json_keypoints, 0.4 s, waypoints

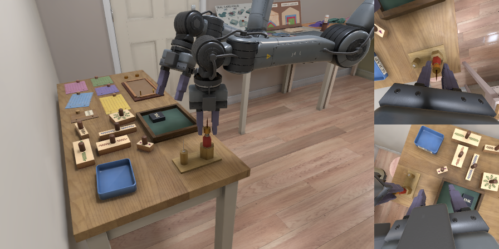R 587 -155 161, 47 11 -87, 29 -96 4, 60. L 568 -8 98, 0 0 -100, -80 61 0, 28. Base. Camera 976 437 463, -52 -69 -50, -79 62 -3
{"right": {"points": [529.8, -168.2, 266.2, 575.1, -117.0, 159.8, 598.1, -193.6, 162.8]}, "left": {"points": [567.5, -8.2, 218.2, 548.3, 6.8, 98.2, 586.8, -22.6, 98.1]}, "base": [0.0, 0.0, 0.000]}

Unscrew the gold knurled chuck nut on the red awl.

{"right": {"points": [529.8, -167.7, 266.7, 574.6, -117.1, 159.8, 598.1, -193.5, 163.4]}, "left": {"points": [567.9, -8.2, 218.1, 566.5, 16.2, 98.1, 570.0, -32.1, 98.0]}, "base": [-0.2, -0.1, 0.000]}
